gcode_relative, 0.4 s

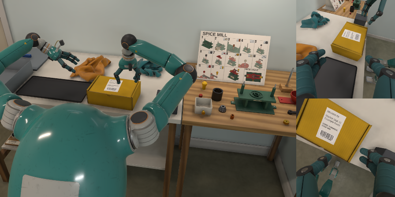R 541 -82 965, 20 9 -98, 47 -88 1, 70, tips 0 -44 146, 12 43 147, -12 43 147. L 594 216 987, 15 -77 -62, -97 -24 6, 100, tips 0 59 146, 12 -58 147, -12 -58 147. Base. Camera -647 -346 1702, 81 11 -57, 15 -99 3

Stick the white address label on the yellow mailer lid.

T1 G91 G1 X-17.1 Y-78.8 Z32.0 A5.8 B-10.9 C-2.0 S70.9
T2 G91 G1 X0.0 Y0.0 Z0.0 A0.0 B0.0 C0.0 S100.2
